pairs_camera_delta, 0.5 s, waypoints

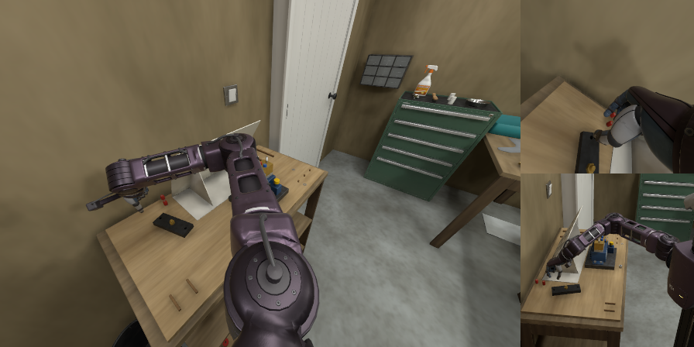R -387 103 553, -4 77 63, -68 -49 55, 15, tips 13 20 105, 13 59 105, 5 36 62, -8 34 55, -18 33 50. Base. Head -80 37. Camera 556, 0 -80 -60

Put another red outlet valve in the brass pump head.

position x=-26 y=-31 z=+113 rotation rx=+2.8 ry=+25.3 rz=+20.2 grip=+1 thumb thumb_x=+0 thumb_y=+0 thumb_z=+0 index index_x=+0 index_y=+0 index_z=+0 middle middle_x=+0 middle_y=+0 middle_z=+0 ring ring_x=+0 ring_y=+0 ring_z=+0 little little_x=+0 little_y=+0 little_z=+0 | base forward=+0 left=+0 turn_left=+0.0 | head pan=+0.1 tilt=+0.0
